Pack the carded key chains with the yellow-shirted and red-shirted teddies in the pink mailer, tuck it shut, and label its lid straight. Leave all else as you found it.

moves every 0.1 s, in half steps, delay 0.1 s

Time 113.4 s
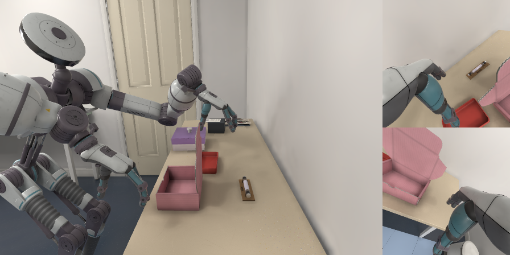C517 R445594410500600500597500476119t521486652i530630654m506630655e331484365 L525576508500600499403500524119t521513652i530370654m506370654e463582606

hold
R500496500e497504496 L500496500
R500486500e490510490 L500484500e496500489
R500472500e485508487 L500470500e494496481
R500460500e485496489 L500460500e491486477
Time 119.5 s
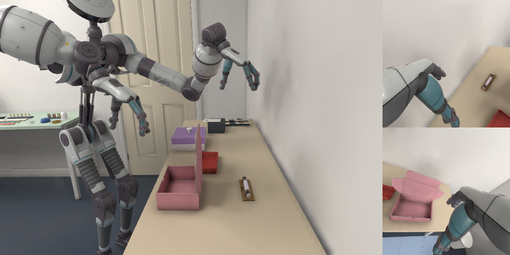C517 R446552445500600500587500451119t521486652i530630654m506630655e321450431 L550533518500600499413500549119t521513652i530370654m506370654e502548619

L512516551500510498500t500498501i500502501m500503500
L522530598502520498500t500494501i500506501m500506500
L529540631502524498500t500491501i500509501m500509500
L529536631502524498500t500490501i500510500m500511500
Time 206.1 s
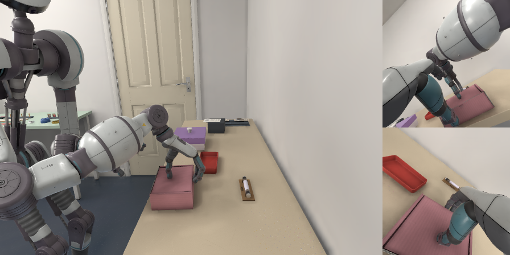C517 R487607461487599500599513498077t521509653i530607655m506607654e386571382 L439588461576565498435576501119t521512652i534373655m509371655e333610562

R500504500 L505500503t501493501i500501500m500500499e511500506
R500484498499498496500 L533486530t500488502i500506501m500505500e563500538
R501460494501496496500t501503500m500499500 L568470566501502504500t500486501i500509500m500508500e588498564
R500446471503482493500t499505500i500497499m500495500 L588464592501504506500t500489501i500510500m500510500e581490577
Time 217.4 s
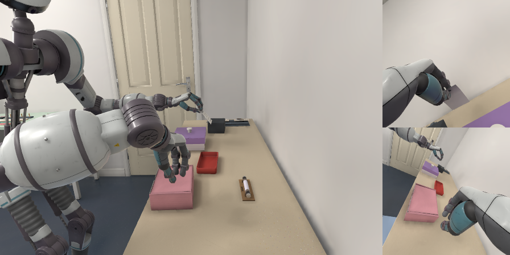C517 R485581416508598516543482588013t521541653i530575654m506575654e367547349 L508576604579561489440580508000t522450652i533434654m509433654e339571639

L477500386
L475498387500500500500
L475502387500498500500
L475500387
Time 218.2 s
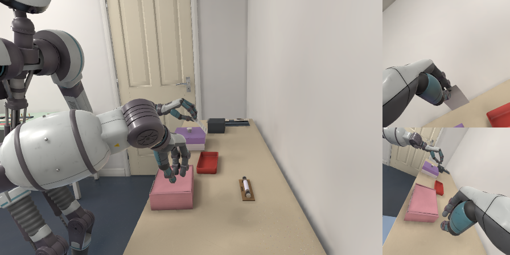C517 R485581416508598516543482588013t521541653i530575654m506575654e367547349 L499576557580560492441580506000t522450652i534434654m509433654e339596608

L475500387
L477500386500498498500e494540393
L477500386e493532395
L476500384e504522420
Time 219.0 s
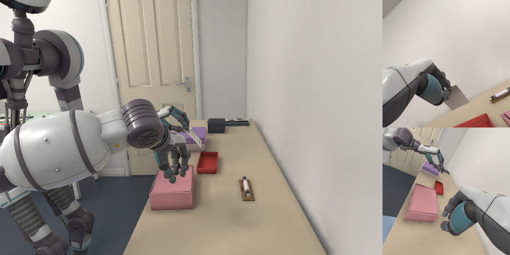C517 R485581416508598516543482588013t521541653i530575654m506575654e367547349 L489576510581559495441581504000t522450652i534434654m509433654e341609574

L475500387e565502487
L475502387500498500500e564502475
L475504389e574500473
L479512396500498500500e570500473
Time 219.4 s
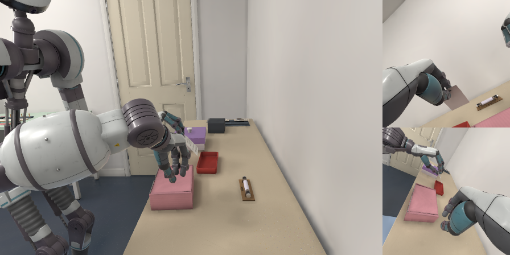C517 R485581416508598516543482588013t521541653i530575654m506575654e367547349 L484576487581558496442581502000t522450652i534434654m509433654e353610570

L481522408e571496477
L483532416500498498500e568492482
L484538430500498498500e549494478
L489526457e520498480
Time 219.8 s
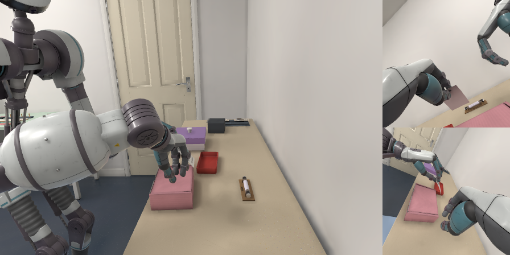C517 R485581416508598516543482588013t521541653i530575654m506575654e367547349 L480580467582557498443582501000t522450652i534434654m509433654e368610565

L496510482e504502489
Le502500500
L500500502
R501502504 L498502502
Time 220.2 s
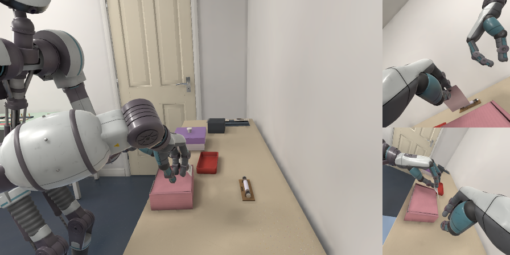C517 R485581416508598516543482588013t521541653i530575654m506575654e367547349 L479583461582557499443582501000t522450652i534434654m509433654e370610562

R502508518 L490518500
R501514535 L480532500
R501516545 L474538501
R501516547 L474538501
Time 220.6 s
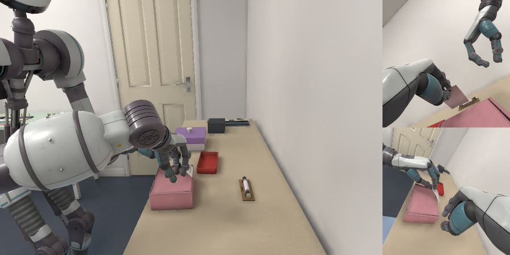C517 R485582418508598516543482588013t521541653i530575654m506575654e368548350 L478585461582557498443582501000t522450652i534434654m509433654e368610563

R501516545 L476536501e482500514
R501518545 L478536500
R501518545 L480532500
R501518545 L482530500
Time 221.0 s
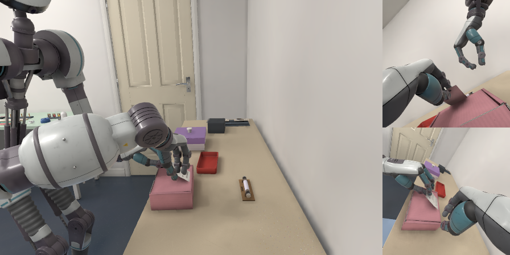C517 R485586428508598516543482588013t521541653i530575654m506575654e370551353 L472594461582557498443582501000t522450652i534434654m509433654e364610566

R501516545 L484528501
R503516542 L486528501
R501510526 L492520500
hold
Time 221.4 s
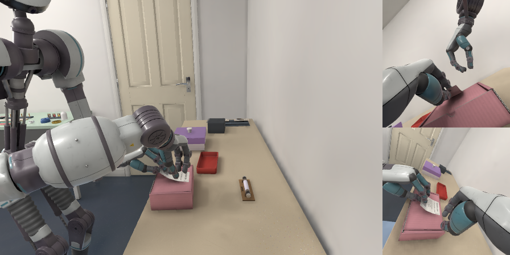C517 R485589438508598516543482588013t521541653i530575654m506575654e373554357 L468600462582557498443582501000t522450652i534434654m509433654e360610567

R500498500
hold
hold
Lt501495499m499505498
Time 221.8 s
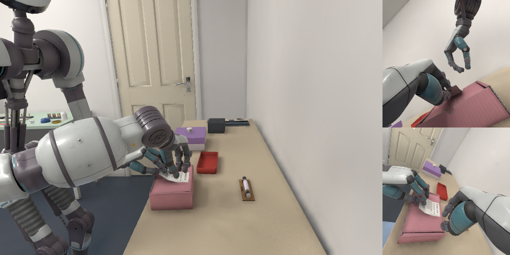C517 R485590439508598516543482588013t521541653i530575654m506575654e373555357 L468601461582557498443582501000t522450652i534434654m509433654e360610567

R503506514 L500500498500498500500
R506514540 L501500496500496500500
R507520562 L501500496500496500500
R508520568 Lt500493498
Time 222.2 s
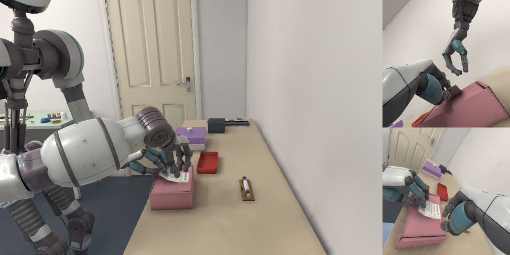C517 R486591444508598516543482588013t521541653i530575654m506575654e374556359 L468601461582557500443582500000t522451653i534434654m509434654e359610566

R509522564
R508526560e524514526
R503532546
R500538522
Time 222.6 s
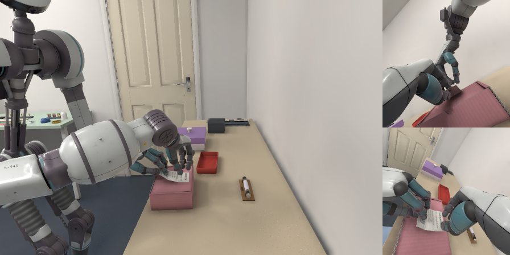C517 R488596457508598516543482588013t521541653i530575654m506575654e380560365 L468601461582557500443582499000t522451653i534434654m509434654e359611565

R499538506
R500528500
R500520500
R498518500
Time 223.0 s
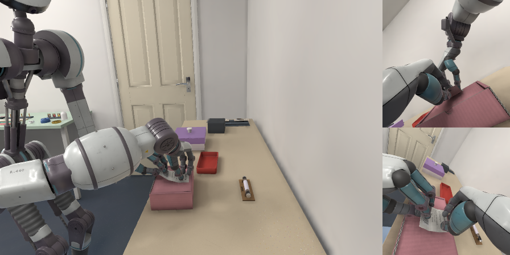C517 R488603459508598516543482588013t521541653i530575654m506575654e380562367 L468601461582557500443582500000t522451653i534434654m509434654e359611565

R498518500
hold
R500516500
Rt500498501
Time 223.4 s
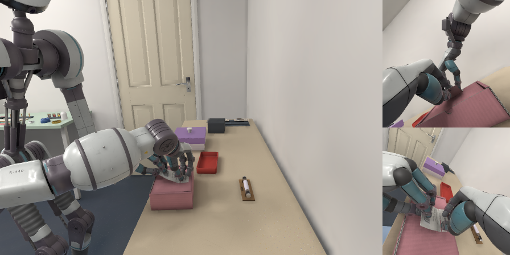C517 R487603458508598516543482588012t521543653i530575654m506575654e379563367 L468601461582557500443582500000t522451653i534434654m509434654e359611565

Rt500497501
R500514502 L506496499500498508500t500497499i499502499m500502499
R500512502 L516488499500498520500t499500500i500501500m500501500e517500484
Rt500496501 L520486500500500531500t500501500i500499500m500499500e542496487
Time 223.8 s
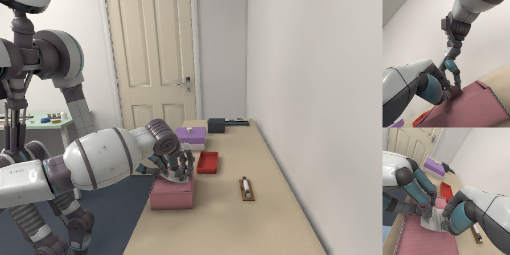C517 R487603458508598515543483588012t521543653i530575654m506575654e379563367 L469600461580560501440580499000t522451653i534434654m509434654e359611564

R502510500 L523488501501500535500t500501500e562492493
Rt501496501 L518494500501500536500e568490492
R500512500500500500500 L516494501501500535500e572488491
Rt500496501 L512496500501500535500t500503500i500497500m500497500e559488488
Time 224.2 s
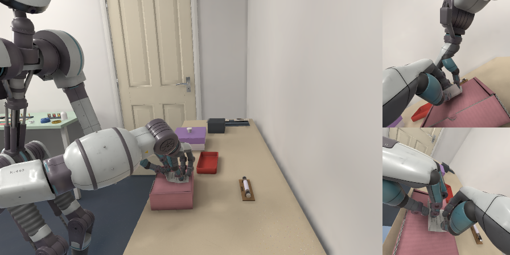C517 R488603459508598516543483588013t521542653i530575654m506575654e380563367 L471599461566575501425566499000t522453653i534433655m509433654e370610562

L506498501501500533500t499507500i501490501m500492500e548490484
Rt500495501 L500498500500500531500t499504500i500495500m500496500e549488488
L494500499502500528500t499507500i500495500m500495500e555486497
L488496500500500520500t499509499i499495499m500494500e543486499
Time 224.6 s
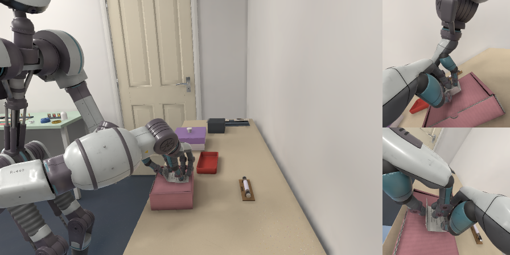C517 R487603459508599515543483589012t521542653i530575654m506575654e380563367 L471599461545589501411545500011t522458653i534426655m509427654e381607560

L478498500501500514500t499514499i500491500m500491500e514496499
Rt500495501 L465498501t499516499i500489500m500489500e491504498
L461496500t500506500
Rt500495502 L469496500t501500501i500496500
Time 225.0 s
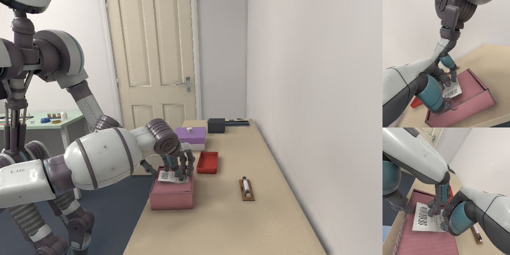C517 R488603459508599515543483589013t521542653i530575654m506575654e380563367 L466599461538593501407538500036t521472652i534417654m509417654e385606560

Rt500494502 L485498499
hold
hold
R500512498
L502500500
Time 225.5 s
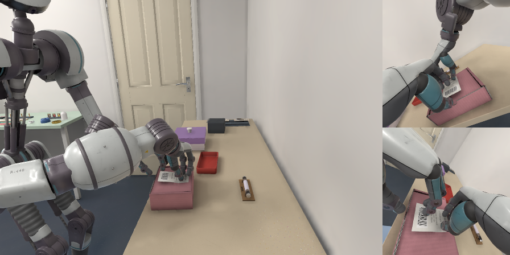C517 R488603459508599515543483589013t521542653i530575654m506575654e380563367 L462598461538593501407538500036t521470653i534414654m509414654e383607560

hold
Rt500494501 L504500499
hold
hold
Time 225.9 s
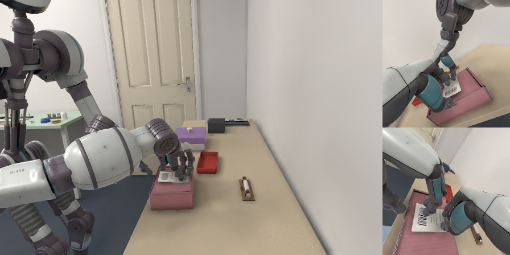C517 R488603459508598515543483589013t521542653i530575654m506575654e380563367 L463598461538593501407538500036t521470653i534414654m509414654e383607560

Rt500493501
hold
L501500504500504500500t500498500i500501500m500501500
L502490530500524502500t500494500i500505500m500505500
